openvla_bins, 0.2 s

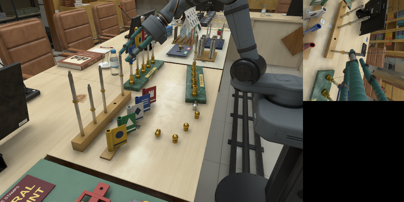R -110 -195 920, -72 69 12, -36 -23 -90, 42. Base. Camera 535, 0 -86 -52

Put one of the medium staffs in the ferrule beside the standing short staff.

115 140 129 128 128 129 83 128 128 128
